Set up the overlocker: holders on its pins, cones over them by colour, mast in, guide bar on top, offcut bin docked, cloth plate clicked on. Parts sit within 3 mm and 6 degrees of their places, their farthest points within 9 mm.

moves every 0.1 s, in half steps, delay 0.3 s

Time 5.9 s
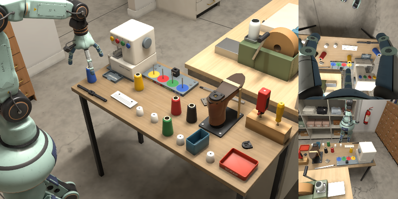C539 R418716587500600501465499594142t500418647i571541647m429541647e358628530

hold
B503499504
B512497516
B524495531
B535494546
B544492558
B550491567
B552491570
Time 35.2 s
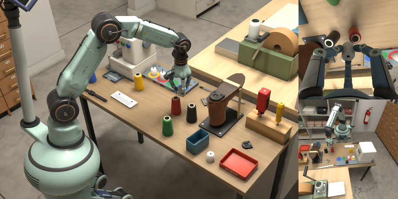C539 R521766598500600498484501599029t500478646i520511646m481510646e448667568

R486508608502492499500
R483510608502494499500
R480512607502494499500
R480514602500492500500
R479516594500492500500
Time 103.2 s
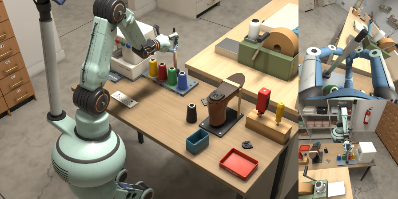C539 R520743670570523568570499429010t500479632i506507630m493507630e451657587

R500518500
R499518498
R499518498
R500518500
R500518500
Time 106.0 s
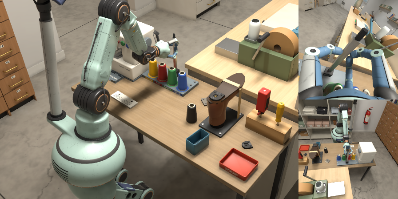C539 R518751669570524568570499429018t500475632i509509631m490509630e454660592

R436502481481486523500t500501500m497501501
R438516489476484523500t500501500
R439524491473482523500
R440526493474482520500t500500501
R440526493473482518500
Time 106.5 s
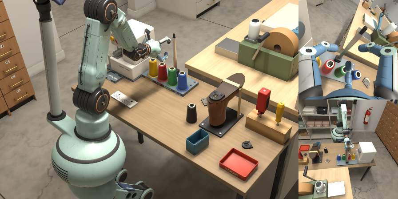C539 R503748661559539570576502435054t500465636i530518636m470518636e443651576

R437528492472480516500
R437528492473478514500
R435528491474476511500
R435526491474476511500
R435526491475474508500
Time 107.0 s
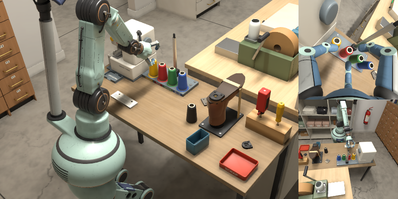C539 R483756658536567565586502450054t500465637i530518636m470518636e438647568

R434526493474472507500
R434526493476472506500
R434524493476472506500
R434524493478472505500
R434524493477470503500
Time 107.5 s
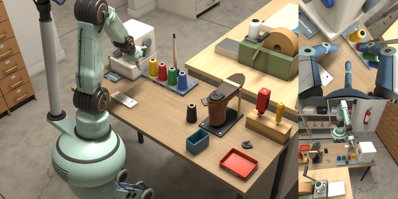C539 R467764655518582554595499469054t500465637i530518636m470518636e437647568

R434524493479470502500
R436524493480470501500
R437526492480470501500
R437526492482468500500
R438524493482468500500
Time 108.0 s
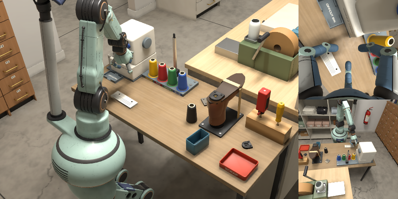C539 R449771653503592538600498496054t500465637i530518636m470518636e437648573

R439524491483468497500
R439524491485468497500
R436524493485466497500
R436524493485466497500
R435526491487466496500
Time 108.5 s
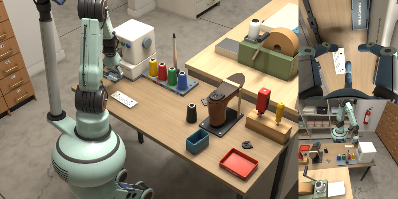C539 R432777650496598522597498526054t500465637i530518636m470518636e436651581

R435526491488466495500
R436524490488468495500
R435524491491468496500
R439524491492470497500
R449520492495476498500
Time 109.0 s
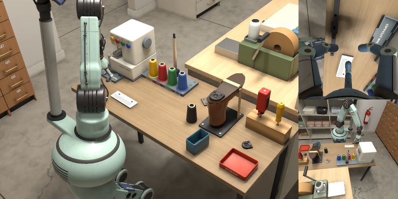C539 R415784647497600507583499555054t500465637i530518636m470518636e430654591

R461514495496482497500
R480508497499490498500
hold
hold
hold
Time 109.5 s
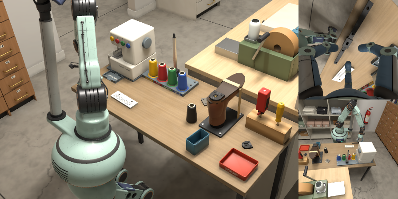C539 R400790645500600500567500574054t500465637i530518636m470518636e423658599

Rt500504504i498498504m502498504
Rt500510504
Rt500511503i499499503m501499503
Rt500513501i502501503m498501503
Rt500508501i503502503m497502503
